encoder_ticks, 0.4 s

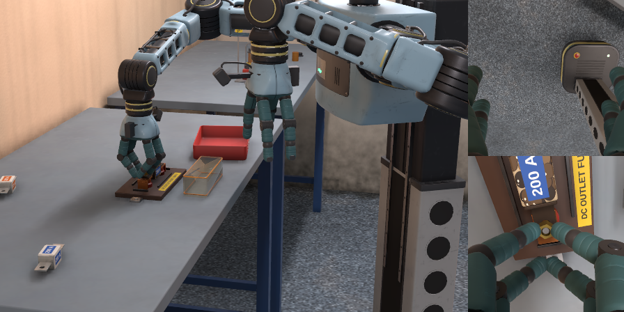R joints 95 31 -111 86 96 -72 -89, 515 -135 905, 0 0 -100, -79 61 0, 8, tips 19 -12 130, 19 12 130, -19 6 128, -19 -6 128. L joints 102 86 -80 121 -77 109 -53, 362 360 1105, 0 0 -100, 0 -100 0, 112, tips 19 66 131, 19 -66 131, -19 -66 131, -19 66 131. Torso joints 720. Base. Camera 710 1543 1466, -23 -93 -30, -97 24 0
3127,2398,783,3030,3135,1234,1040,8,19,-12,130,19,12,130,-19,6,128,-19,-6,128,3212,3030,1141,3424,1168,3286,1443,112,19,66,131,19,-66,131,-19,-66,131,-19,66,131,720,0,0,2048

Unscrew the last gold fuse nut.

3110,2426,803,3093,3097,1224,350,0,19,-4,126,19,-3,124,-19,-3,124,-19,3,124,3207,3034,1136,3429,1163,3277,1441,112,19,66,131,19,-66,131,-19,-66,131,-19,66,131,725,0,0,2048
